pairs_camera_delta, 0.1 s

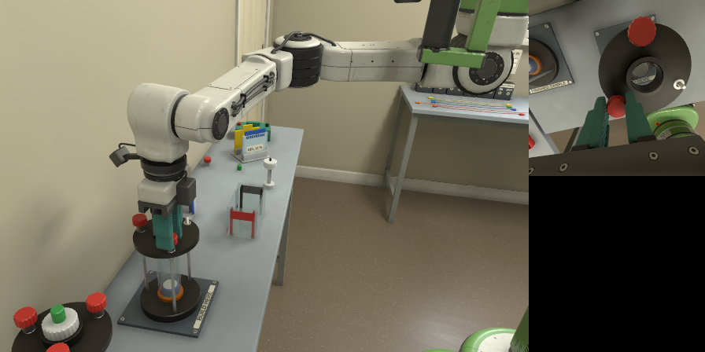R -163 104 682, -5 88 47, 22 -44 87, 24. Base. Camera 619, 5 -88 -46

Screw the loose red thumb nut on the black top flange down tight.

position x=+0 y=+0 z=+0 rotation rx=-1.8 ry=+26.3 rz=+14.3 grip=-8 | base forward=+0 left=+0 turn_left=+0.0
